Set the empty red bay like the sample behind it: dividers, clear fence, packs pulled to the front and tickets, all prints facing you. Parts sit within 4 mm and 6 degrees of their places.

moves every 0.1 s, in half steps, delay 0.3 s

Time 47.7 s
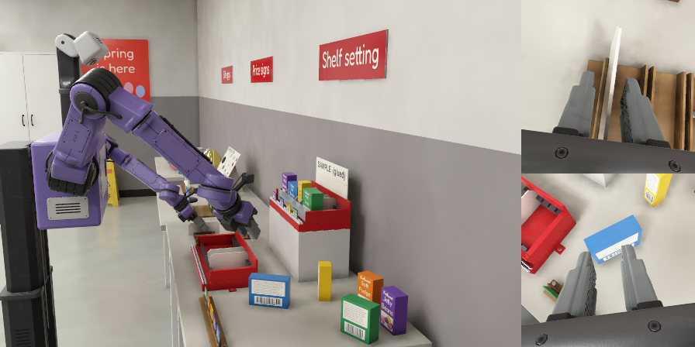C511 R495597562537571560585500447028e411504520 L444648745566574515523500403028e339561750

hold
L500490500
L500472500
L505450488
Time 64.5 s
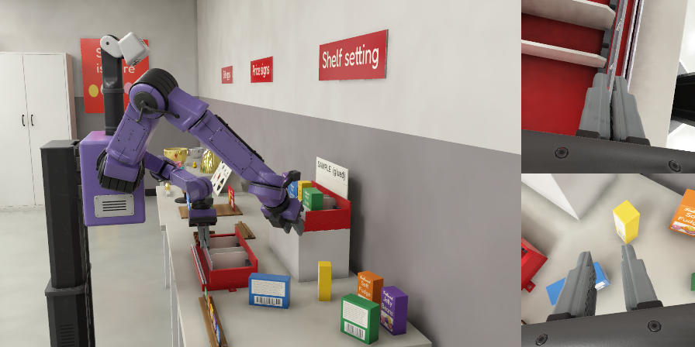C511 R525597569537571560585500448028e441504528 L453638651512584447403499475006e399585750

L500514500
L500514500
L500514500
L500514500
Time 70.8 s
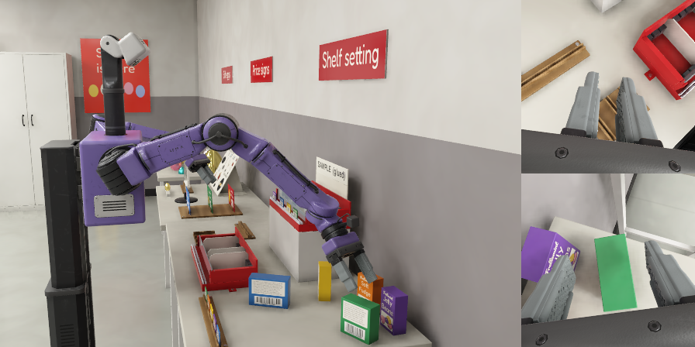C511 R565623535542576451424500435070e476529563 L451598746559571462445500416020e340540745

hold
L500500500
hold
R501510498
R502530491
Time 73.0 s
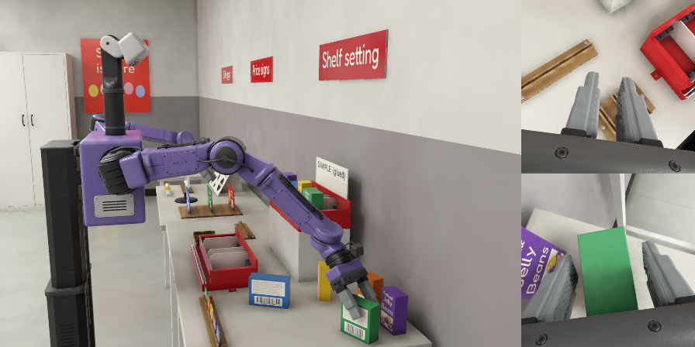C511 R568640532542577451424500435065e480544562 L451597749560571463447500415020e340541745

hold
R499500498500500500495
hold
R500500500500500500495
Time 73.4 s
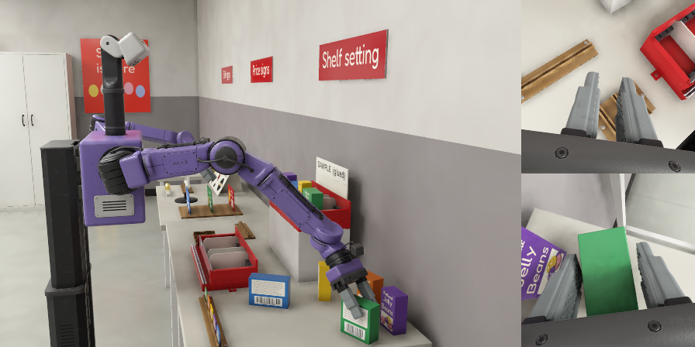C511 R568640532542577451424500435055e480544562 L451597749560571463447500415020e340541745

hold
R500500500500500500495
hold
R500496500500498500495
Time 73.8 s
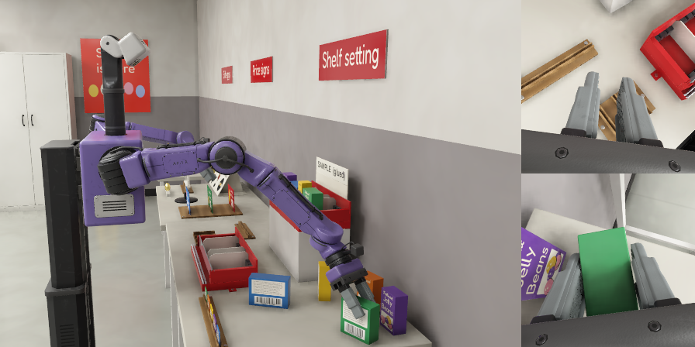C511 R568640532542577451424500435045e480544562 L451597749560571463447500415020e340541745

R498478501500494500504
R499454502500488500500e489452499
R493428512500476500500
R486416523500466500500
R475418534500458500500
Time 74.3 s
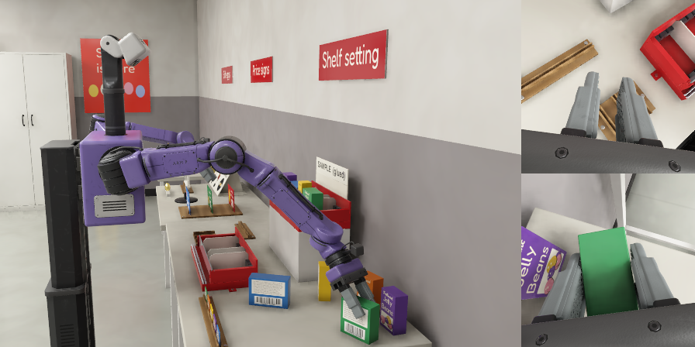C511 R568639532543577452425500434044e480543562 L451597749560571463447500415020e340541745

R466428541500456500500
R461444547500454500500
R458458550500454500500
R456472548501456502500e466444533
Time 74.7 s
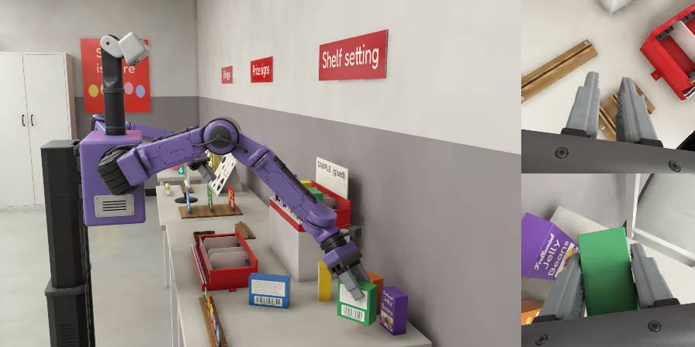C511 R566627535550576460437500422044e476529561 L451597749560571463447500415020e340540745

R455480544499460502500e467454493
R453486547499462502500
R449490552501460502500
R444490560502454501500
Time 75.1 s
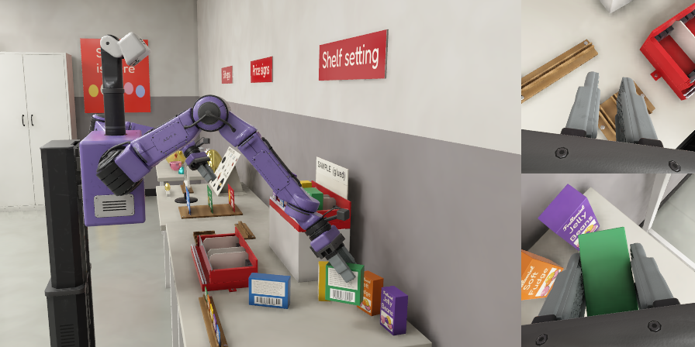C511 R559619543560576474460500408044e469516565 L451597749560571463447500415020e340540745

R442490567502452499500
R439490570502452499500
R438492572500452500500
R437492570500452500500
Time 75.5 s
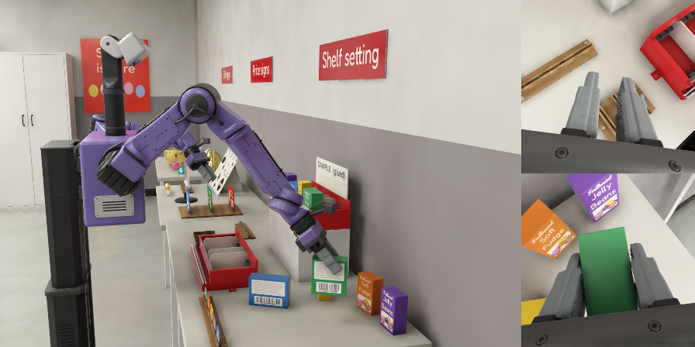C511 R551617551563577488483499402044e463510553 L451597749560571463447500415020e340541745

R436494566500452500500
R437494564500452500500
R437496564500452500500
R435496565500452500500
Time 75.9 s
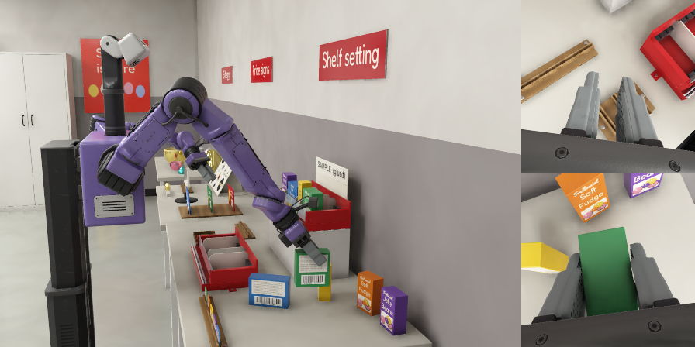C511 R540615563564577506510500401044e456508539 L451597749560571463447500415020e340541745

R435494565500454500500
R435494565501454502500
R433494565501452502500
R433494563501452502500
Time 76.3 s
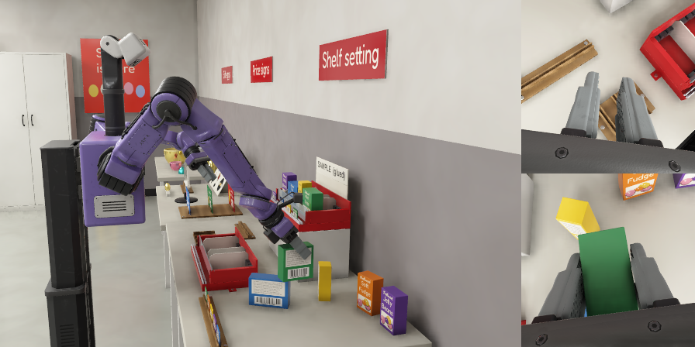C511 R530615574560577524538499407044e451509532 L451597749560571463447500415020e340541745

R433494563502452499500
R433494563502454499500
R431494564500452500500
R431494564500452500500
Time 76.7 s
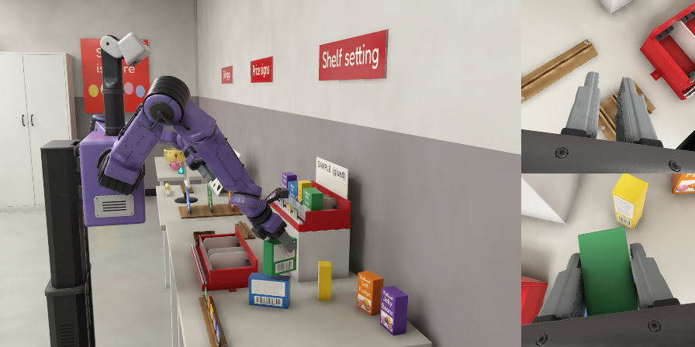C511 R518614585550577539561500421044e447508528 L451597749560571463447500415020e340541745

R429494564500452500500
R429494564500454500500
R427494565501454502500
R427492565501454502500
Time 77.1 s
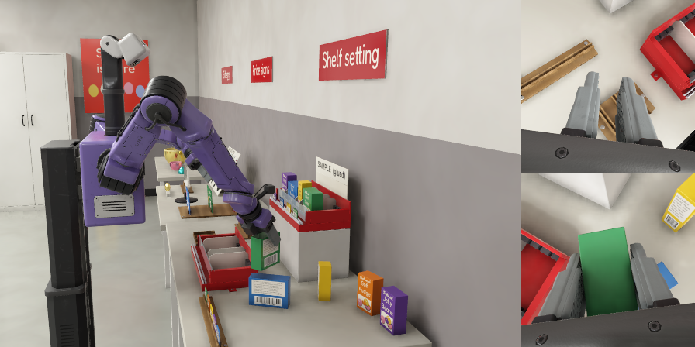C511 R507613595538577551581500441044e446508527 L451597749560571463447500415020e340541745

R425494565501452502500e513502511
R425494563500452500500e518504511
R428496560500452500500e521506515
R431498557502454499500e525506520
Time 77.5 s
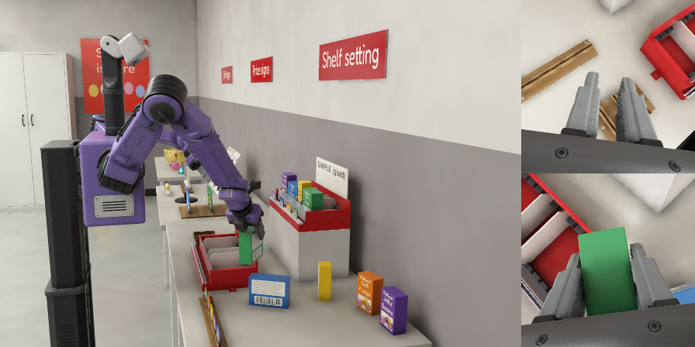C511 R495612606523577560594500465044e447507529 L451597749560571463447500415020e340541745

R434502552502454501500
R436508552501456502500
R436516552500458500500
R443524548500466500500
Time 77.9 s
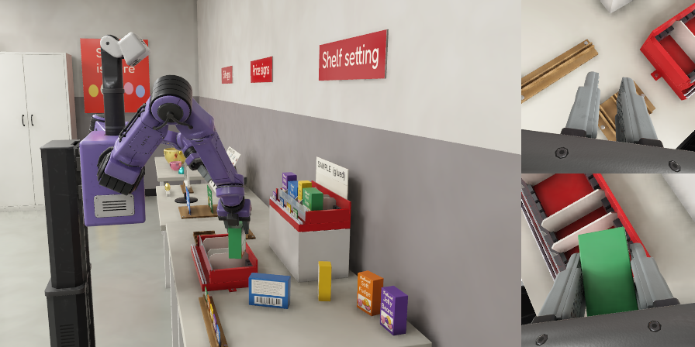C511 R482611617505577563600500492044e450508532 L451597749560571463447500415020e340540745

R458530535502474499500
R476526519502484499500
R490518507
hold
